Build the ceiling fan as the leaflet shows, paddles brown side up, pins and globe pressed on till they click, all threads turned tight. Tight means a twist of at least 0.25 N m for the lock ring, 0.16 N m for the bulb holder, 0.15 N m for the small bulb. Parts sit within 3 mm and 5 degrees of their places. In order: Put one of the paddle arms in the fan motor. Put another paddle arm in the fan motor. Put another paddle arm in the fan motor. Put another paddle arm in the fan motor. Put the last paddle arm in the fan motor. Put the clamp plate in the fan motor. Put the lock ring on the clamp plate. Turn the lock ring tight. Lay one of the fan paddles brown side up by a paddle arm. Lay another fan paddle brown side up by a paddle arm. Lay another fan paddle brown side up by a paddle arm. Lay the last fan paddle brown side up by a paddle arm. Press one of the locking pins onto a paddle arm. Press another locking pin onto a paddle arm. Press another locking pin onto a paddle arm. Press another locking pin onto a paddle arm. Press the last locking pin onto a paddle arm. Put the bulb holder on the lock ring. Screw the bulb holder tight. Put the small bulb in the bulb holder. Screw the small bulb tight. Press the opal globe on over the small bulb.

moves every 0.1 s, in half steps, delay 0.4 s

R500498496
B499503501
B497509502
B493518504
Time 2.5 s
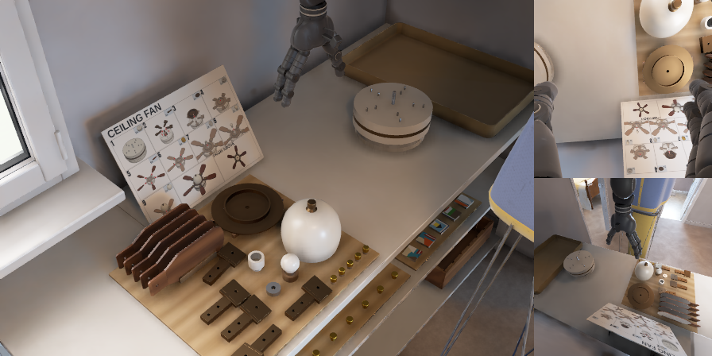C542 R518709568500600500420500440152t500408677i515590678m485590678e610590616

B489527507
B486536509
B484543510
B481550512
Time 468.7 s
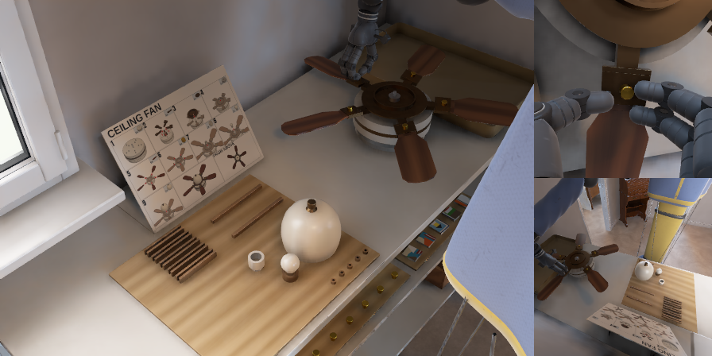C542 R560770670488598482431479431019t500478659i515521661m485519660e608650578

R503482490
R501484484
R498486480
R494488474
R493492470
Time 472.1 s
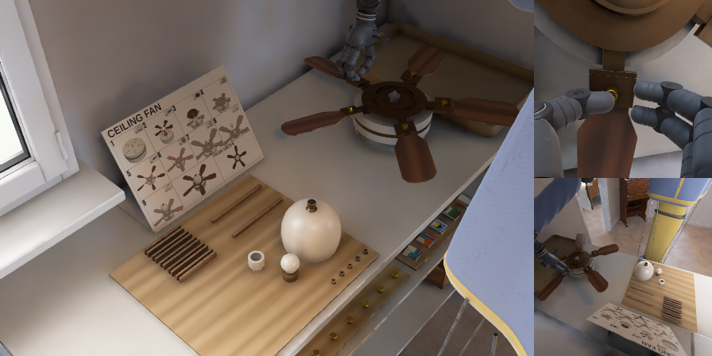C542 R559768666488598483431479431019t500479658i515521661m485520660e611646581

R498508482
R498504482
R501500484t500492504i500504499m500505500
R507502489t500482504i500513499m500513500
R514504497t500473508i500521510m500521510
R516502501t500465515i500518515m500517515
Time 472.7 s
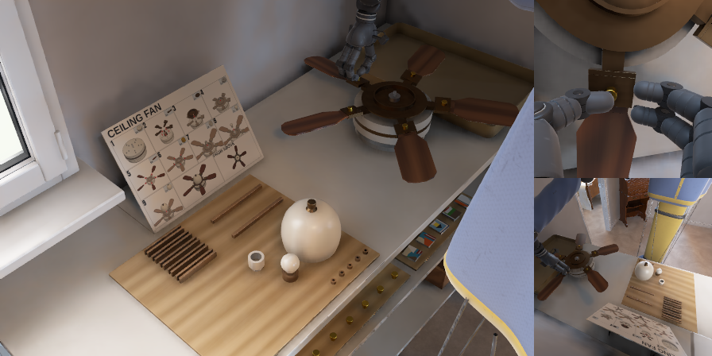C542 R559768666488598483431480431020t500478659i515521661m485520660e612646581

R514502499t500479513
R510496497t500498507i500506507m500507507
Rt500508502i500503503m500504503
R503494490t500509500i500502502
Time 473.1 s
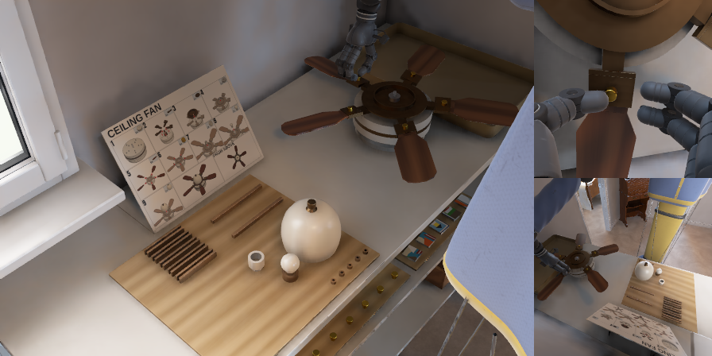C542 R559768666488598482431479431043t500466662i515532662m485531662e612646581

Rt500504500
Rt500501500
hold
hold
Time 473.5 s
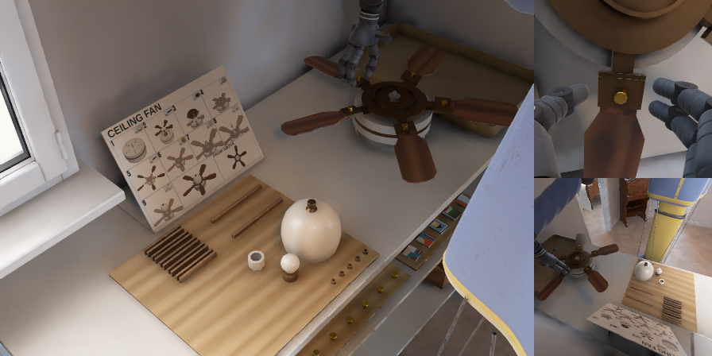C542 R561769668488598482431478431073t500449676i515545676m485545676e611648580

hold
R503502492
R503508494
R503510492
R503506494
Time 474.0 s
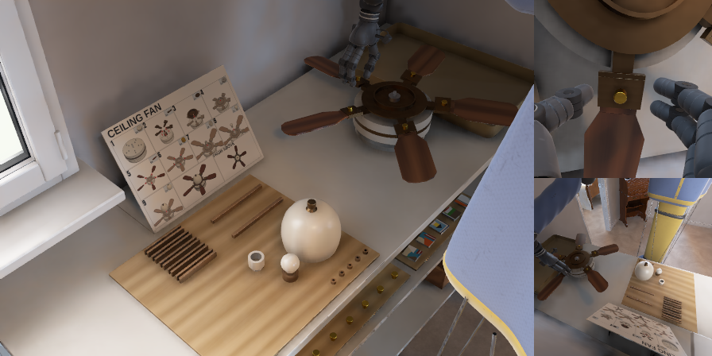C542 R561768667488598482431478431070t500453675i515546677m485546676e611648580

R506502495
R510500497
R512498499
R510498497
